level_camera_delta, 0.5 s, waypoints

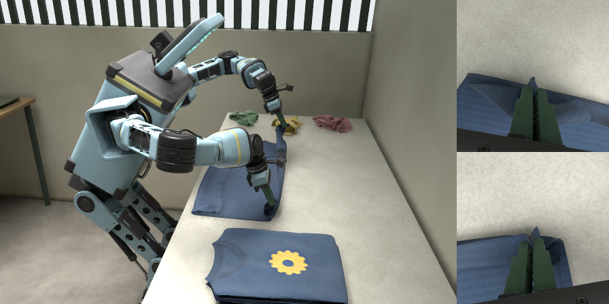R 146 681 1115, 38 92 -5, -14 0 -99, 4. L 241 583 1583, 45 89 -5, -14 1 -99, 3. Base. Camera 1540, 0 41 91, 100 0 0

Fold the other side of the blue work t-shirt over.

R503502499500500500498 L503503500500500500499 B489500500
